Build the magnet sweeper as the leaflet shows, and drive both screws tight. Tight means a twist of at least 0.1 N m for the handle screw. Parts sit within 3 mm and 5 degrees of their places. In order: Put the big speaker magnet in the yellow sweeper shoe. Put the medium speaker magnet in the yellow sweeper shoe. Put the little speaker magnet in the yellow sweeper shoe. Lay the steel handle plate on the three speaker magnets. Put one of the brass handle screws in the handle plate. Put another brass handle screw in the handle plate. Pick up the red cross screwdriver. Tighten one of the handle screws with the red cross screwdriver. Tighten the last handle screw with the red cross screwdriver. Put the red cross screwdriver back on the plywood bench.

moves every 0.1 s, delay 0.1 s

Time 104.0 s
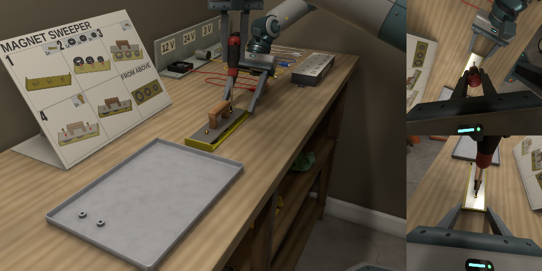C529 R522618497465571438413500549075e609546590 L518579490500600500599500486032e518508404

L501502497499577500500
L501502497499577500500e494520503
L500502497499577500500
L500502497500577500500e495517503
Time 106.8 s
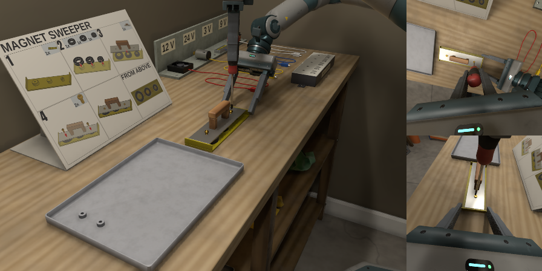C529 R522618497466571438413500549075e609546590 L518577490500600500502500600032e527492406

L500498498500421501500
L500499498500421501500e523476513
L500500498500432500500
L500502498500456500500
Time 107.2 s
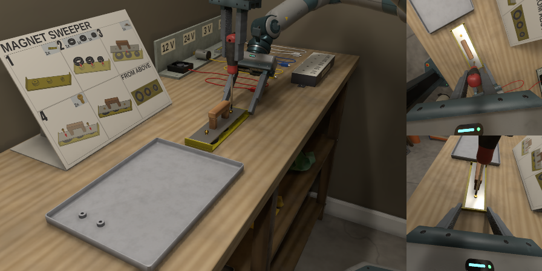C529 R522618497466571438413500549075e609546590 L518577489500600500423500564032e533484409

L500503498501478500500
L500505498
L501504498
L501503498
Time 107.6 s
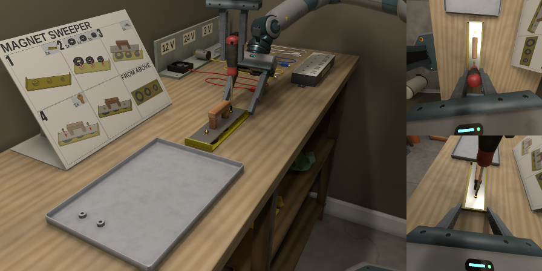C529 R522618497466571438413500549075e609546590 L517578489500600500405500531032e536481411

hold
hold
L501501499500525500500e492510500
L501502499500550500500
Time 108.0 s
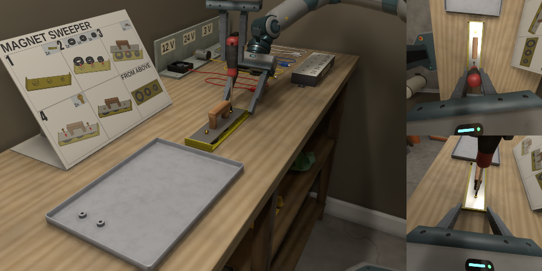C529 R522618497465571438413500549075e609546590 L517579489500600500405500530032e536481411

L501502499500569500500
L500502499500576500500e475529491
L500502499500579499500
L501502499500580499500e478530494
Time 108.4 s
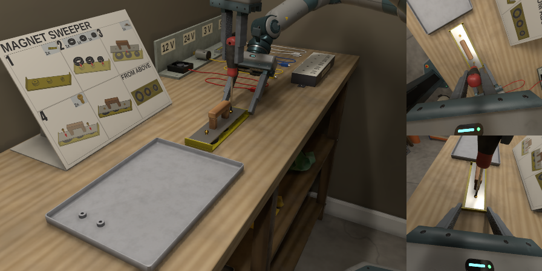C529 R522618497465571438413500549075e609546590 L518579489499600500441500581032e531487408

L501502499500580499500
L501502499500580500500e481529496
L502502499500580500500
L501502498500580499500e484528497
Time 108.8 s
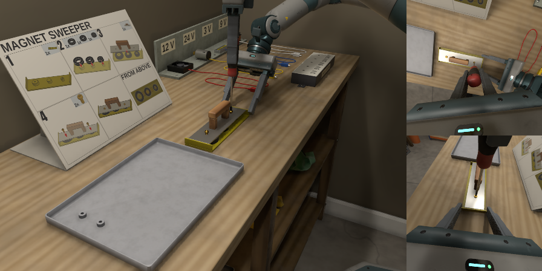C529 R522618497465571438413500549075e609546590 L518579490500600500525500597032e525495406

L501502498500580499500
L501502498500580499500e487526498
L502502497500581499500
L502502497500580500500e489524500
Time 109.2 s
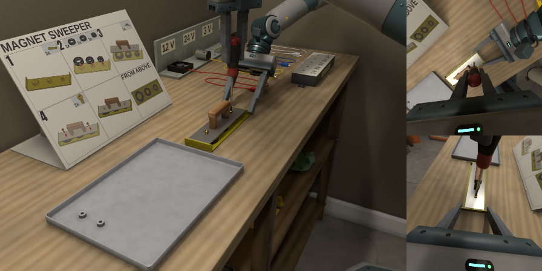C529 R522618497465571438413500549075e609546590 L518579490500600500591500541032e520503405

L501502497500579500500
L501502497500578499500e491523500
L500502497499577499500
L501502497499577500500e494519503
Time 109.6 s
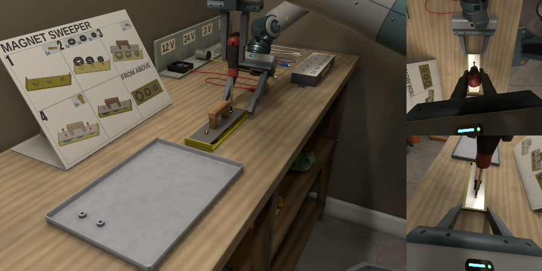C529 R522618497465571438413500549075e609546590 L518579489500600500590500455032e517510404

L501502497499577500500
L500502497500577500500
L500502497500576500500e494519502
L499502497500576500500
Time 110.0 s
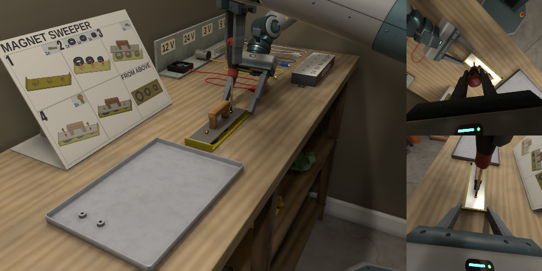C529 R522618497465571438413500549075e609546590 L518579489500600500525500403032e515515404

L500499498499560500500
L500495498
L500492498499500500500e502496502
L501492498500467500500e504488501
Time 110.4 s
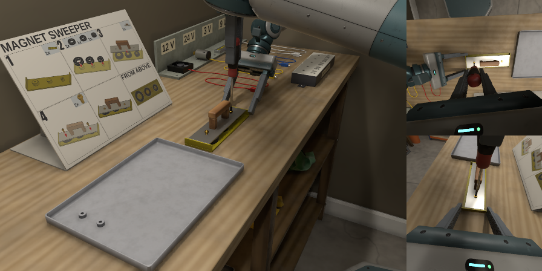C529 R522618497465571438413500549075e609546590 L518579489500600500457500410032e514519405

L501494499500443500500e505486500
L501496499500432500500e505486501
L501498499500427500500e505487501
L501498499500424500500
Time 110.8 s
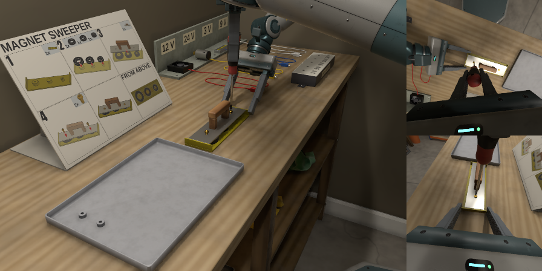C529 R522618497466571438413500549075e609546590 L518577489500600499504499400032e515515404

L502499499500423500500e506485501
L501498500500422500500
L501499500500422500500e507483502
L501499500500421500500
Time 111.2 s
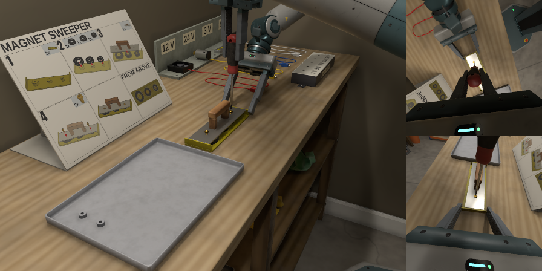C529 R522618497466571438413500549075e609546590 L518577489501600500579499438032e517510404

L501499499500421500500e509481502
L500499499500421500500
L500499499500421500500e511479504
L499498499500421500500
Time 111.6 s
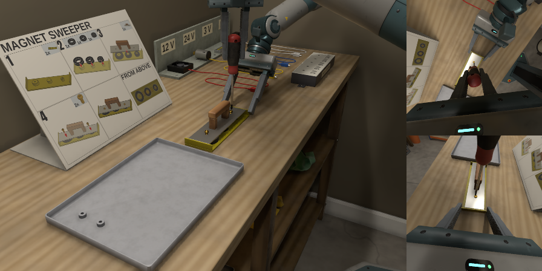C529 R522618497466571438413500549075e609546590 L518577490501600500598499522032e520503404

L499498499500421500500e513478505
L500499498500421500500
L500499498500421501500e516477507
L500499498500422501500
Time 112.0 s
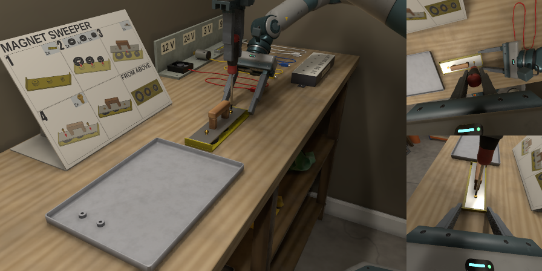C529 R522618497466571438413500549075e609546590 L518577490501600500544500590032e524496405

L500499498500422500500e518477509
L500498498500421500500
L500498498500421500500e522476512
L500498498500421501500
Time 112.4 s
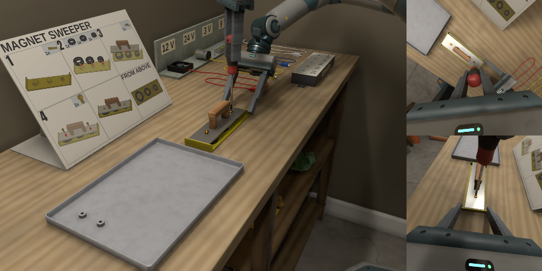C529 R522618497466571438413500549075e609546590 L518577489500600500459500591032e530488408

L500500498500432501500
L500502498501456501500
L500504498501478500500
L501505498
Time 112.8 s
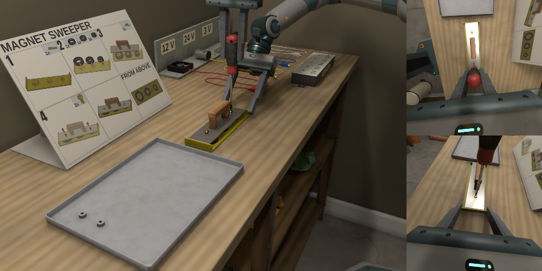C529 R522618497466571438413500549075e609546590 L517578489500600500407500537032e537481411

L501505498
hold
hold
hold
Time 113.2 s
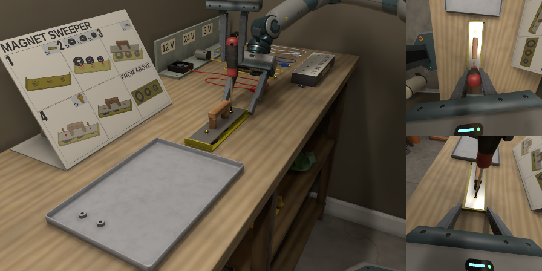C529 R522618497466571438413500549075e609546590 L517579489500600500405500530032e537481411

L500502499500525500500e492509500
L501502499500550500500
L501502499500569500500
L501502499500577500500e475529491
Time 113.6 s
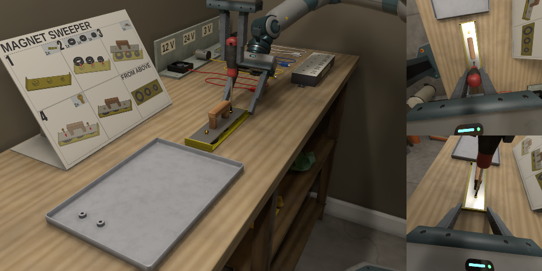C529 R522618497465571438413500549075e609546590 L518579489500600500418500558032e535483411

L500502499500579500500
L501502499500580499500e478530493
L501502499500580499500
L501502499500580499500e481530495
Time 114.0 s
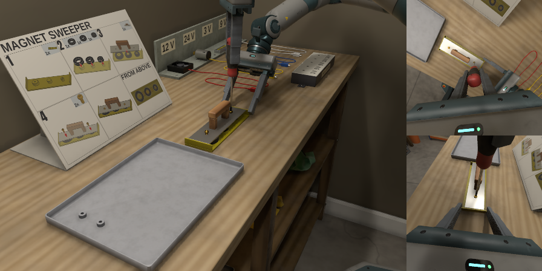C529 R522618497465571438413500549075e609546590 L518579490500600500492500600032e528491407

L501502499500580499500
L501502498500580499500e483529496
L502502498500581499500
L502502498500581500500e486526498
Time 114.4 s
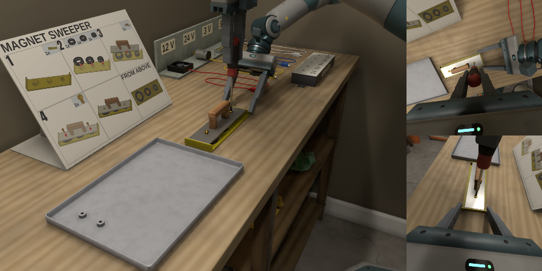C529 R522618497465571438413500549075e609546590 L518579490500600500573500569032e522499405

L502502498500581500500
L501502497500580499500e489524499
L501502497500579499500
L501502497500578499500
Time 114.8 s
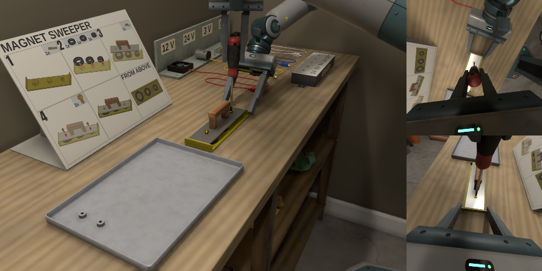C529 R522618497465571438413500549075e609546590 L518579490500600500599500486032e519506404

L501502497500577500500e492522502
L501502497499577500500
L500502497499577500500e494519502
L500502497499577500500
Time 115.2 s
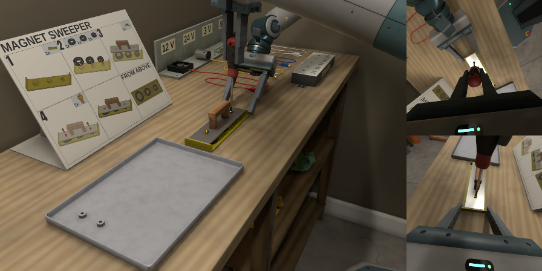C529 R522618497465571438413500549075e609546590 L518579489500600500545500411032e516514404

L499502497499576499500e495518502
L499502497499576500500
L499499497500560500500
L500495498
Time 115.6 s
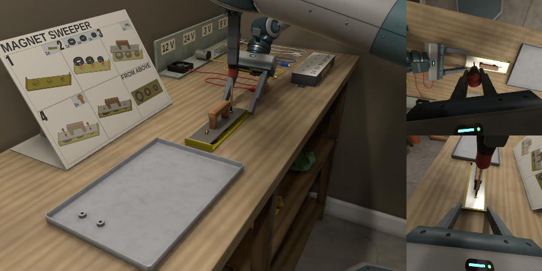C529 R522618497465571438413500549075e609546590 L518579489500600500473500404032e514517404

L500492498500500500500e501498502
L501492498499467500500e504489502
L502494499499443500500e505485502
L502496499500432500500e505485501
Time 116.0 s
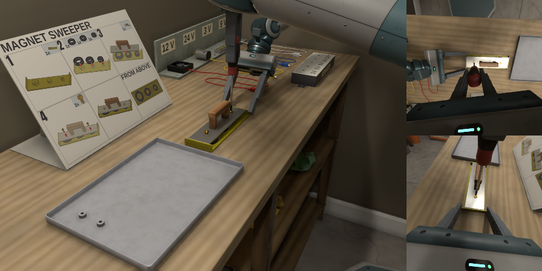C529 R522618497465571438413500549075e609546590 L518578489500600500476500403032e514518404

L501498499500427500500e505486501
L501498499500424500500
L501499499500422500500e506485502
L501499500500422500500
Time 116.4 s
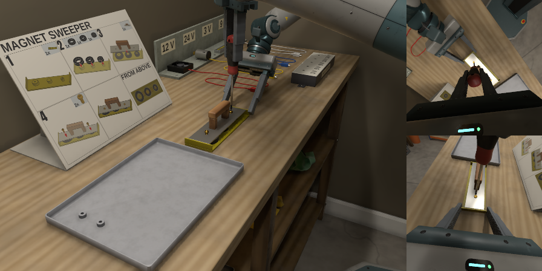C529 R522618497466571438413500549075e609546590 L518577489500600500554499416032e516512404

L501499500500422500500e508482502
L500499500500422500500
L500498499500421500500e509481503
L500498499500421500500
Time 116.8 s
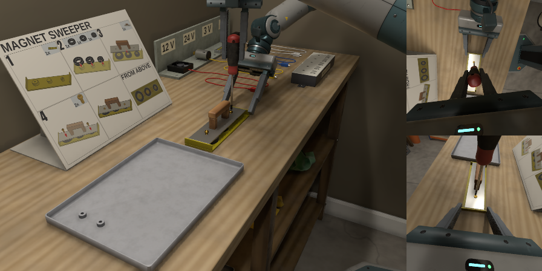C529 R522618497466571438413500549075e609546590 L518577490501600500600499500032e519505404

L500499499500421500500e511479504
L500499499500421500500
L500499499500421500500e514478505
L500499498500421500500
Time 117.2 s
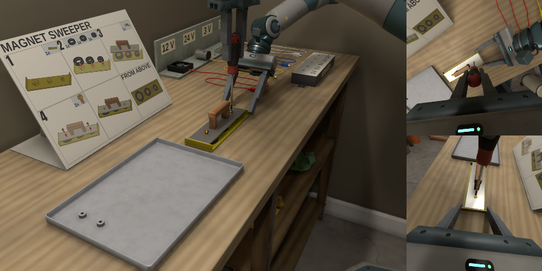C529 R522618497466571438413500549075e609546590 L518577490501600500571500570032e522499405

L500498498500421501500e516477507
L500498498500421501500
L500498498500421500500e518476509
L500499498500422500500
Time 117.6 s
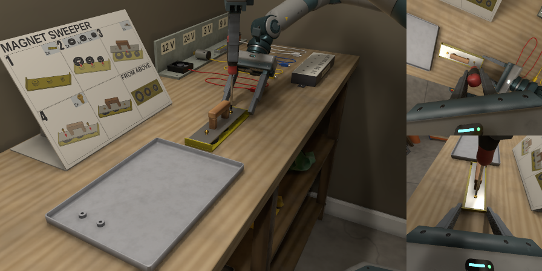C529 R522618497466571438413500549075e609546590 L518577490500600500490500600032e527492407

L500499498500422500500e522476512
L500499498500421501500
L500499498500432501500
L500501498501456501500
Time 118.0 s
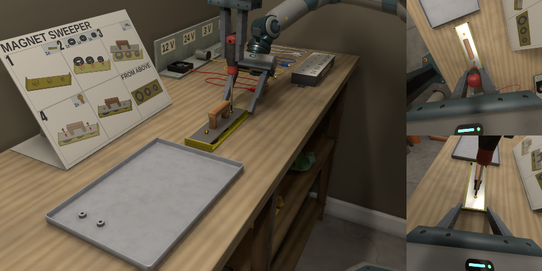C529 R522618497465571438413500549075e609546590 L518578489500600499412500548032e536482411

L500504498501478500500
L500505498
L501505498
hold
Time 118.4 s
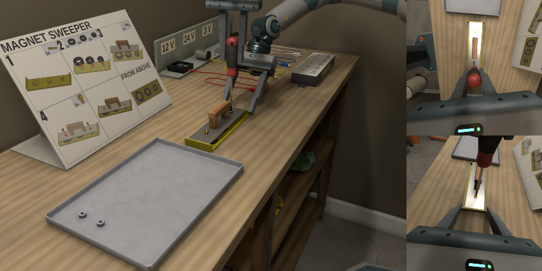C529 R522618497466571438413500549075e609546590 L517579489500600500405500530032e537481411

L501501499500500501500
hold
hold
hold
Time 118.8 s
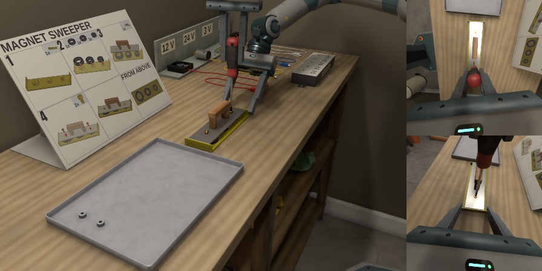C529 R522618497465571438413500549075e609546590 L518579489500600500405500530032e537481411

L500502499500525500500e492510499
L500502499500550500500
L500502499500569500500e477525491
L500502499500576500500
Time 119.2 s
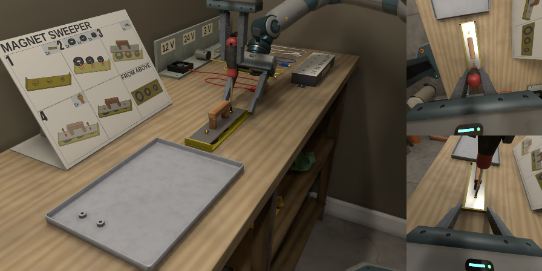C529 R522618497465571438413500549075e609546590 L518579489500600500418500558032e535482411

L501502499500579500500e475530491
L501502499500580500500e477530492
L501502499500580500500
L501502499500581499500e480530494
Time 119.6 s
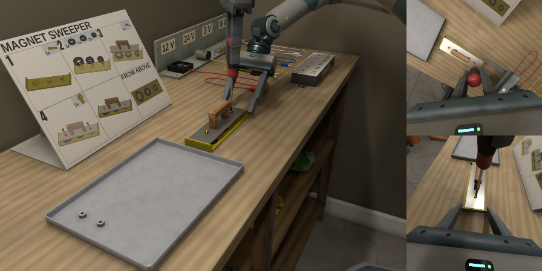C529 R522618497465571438413500549075e609546590 L518579490499600500492500600032e528490408

L501502498500581499500
L501502498500580499500e483528496
L501502498500580499500
L501502498500580499500e487526499
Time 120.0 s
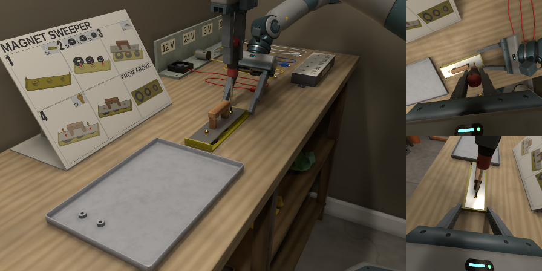C529 R522618497465571438413500549075e609546590 L518579490500600500573500569032e523499405

L501502498500581500500
L502502497500581500500
L501502497500580500500e489526500
L501502497499580499500e491523501
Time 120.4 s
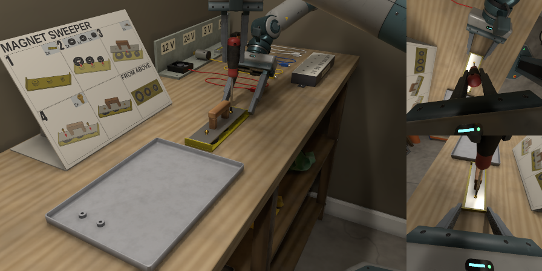C529 R522618497465571438413500549075e609546590 L518579490500600500597501475032e518508404

L500502497499579499500
L501502497499578500500e493520502
L500502497499577500500
L500502497499577500500e495518502
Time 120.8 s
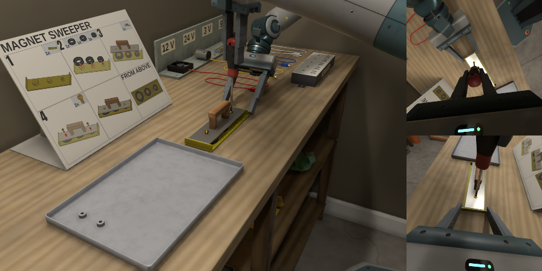C529 R522618497465571438413500549075e609546590 L518579489500600500553500415032e516512404

L500502497499577500500
L500502497499576500500
L500499497499558500500e497512502
L500495497500532500500
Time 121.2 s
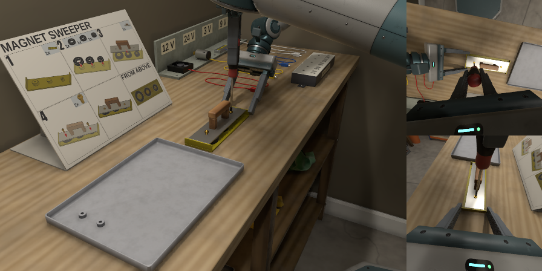C529 R522618497465571438413500549075e609546590 L518579489499600500471500404032e514517404

L500492498500496500500
L500491498499464500500
L501494499499442500500e505487503
L501497499500431500500e505485501
